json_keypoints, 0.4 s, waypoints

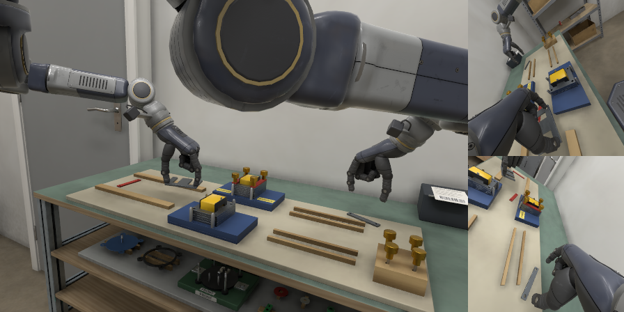R 619 -302 90, 0 -1 -100, 45 90 -1, 45, tips 15 6 124, 15 89 125, 7 44 74, -10 40 66, -22 39 60. L 440 119 86, 0 0 -100, -28 96 0, 43, tips 15 -7 124, 15 -85 125, 6 -44 63, -10 -42 56, -22 -42 51. Base. Camera -157 -336 329, 86 45 -23, 47 -88 4
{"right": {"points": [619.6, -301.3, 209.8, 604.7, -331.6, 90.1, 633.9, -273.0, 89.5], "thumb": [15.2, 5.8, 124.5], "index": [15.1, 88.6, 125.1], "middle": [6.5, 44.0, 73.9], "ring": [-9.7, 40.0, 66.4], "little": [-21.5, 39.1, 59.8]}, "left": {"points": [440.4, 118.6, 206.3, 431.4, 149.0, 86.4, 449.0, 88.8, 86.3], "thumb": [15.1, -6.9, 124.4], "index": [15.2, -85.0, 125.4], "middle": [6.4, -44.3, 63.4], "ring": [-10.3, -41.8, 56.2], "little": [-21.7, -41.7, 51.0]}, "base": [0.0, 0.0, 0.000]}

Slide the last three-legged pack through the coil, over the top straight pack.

{"right": {"points": [618.8, -301.9, 210.5, 603.8, -332.4, 90.7, 633.2, -273.3, 90.2], "thumb": [15.3, 5.5, 124.5], "index": [15.2, 89.3, 125.1], "middle": [6.6, 43.0, 74.0], "ring": [-9.8, 39.8, 66.0], "little": [-21.0, 39.1, 59.7]}, "left": {"points": [428.6, 55.6, 236.3, 413.6, 74.7, 116.4, 443.1, 37.2, 116.2], "thumb": [16.1, -28.9, 122.3], "index": [16.6, -63.5, 123.1], "middle": [6.4, -44.7, 63.1], "ring": [-10.4, -41.9, 56.0], "little": [-21.2, -41.7, 50.8]}, "base": [0.1, 0.0, 0.000]}
